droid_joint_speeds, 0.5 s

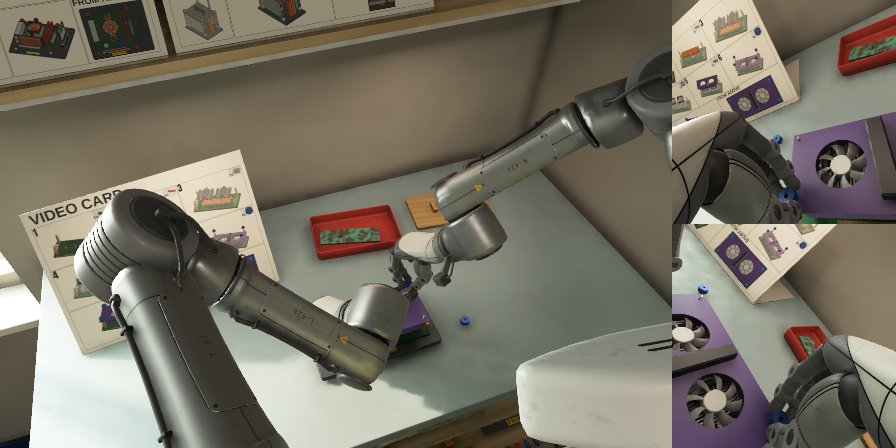R joints 107 44 -124 104 -128 25 -97, 604 -88 905, -1 0 -100, 87 50 -1, 6, tips 17 39 133, 25 63 135, 6 61 134, -11 46 60. L joints 99 38 -119 133 50 -83 155, 526 94 905, 0 0 -100, -87 -50 0, 8, tips 17 -39 134, 26 -62 135, 7 -63 135, -11 -47 60. Torso joints 730. Base. Camera 33 223 1734, 67 -19 -72, -31 -95 -3

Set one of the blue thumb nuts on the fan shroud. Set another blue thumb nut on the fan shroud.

[-0.17, -0.37, 0.39, -0.25, 0.56, 1.56, 1.49, 1.00, -0.002, -0.003, 0.001, 0.000, 0.000, 0.000, 0.000, 0.000, 0.000, 0.000, 0.000, 0.000, -0.06, 0.55, -0.34, -0.14, -1.30, 1.52, -1.62, 1.00, 0.002, -0.014, -0.006, -0.002, 0.007, -0.002, 0.000, 0.005, -0.002, 0.000, 0.000, 0.000, 0.001, 0.000, 0.000, 0.000]
